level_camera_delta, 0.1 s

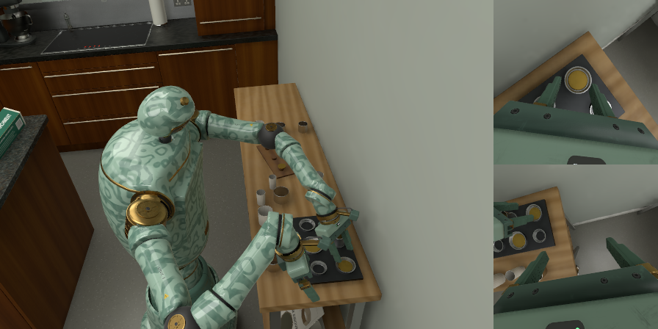R 112 844 592, 38 92 3, 8 0 -100, 110. L 246 966 763, 35 87 -35, -71 0 -71, 54. Base. Camera 1028, -4 62 79, 100 6 0

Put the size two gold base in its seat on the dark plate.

R500500501500500500500 L487481543501496501500 B500500500
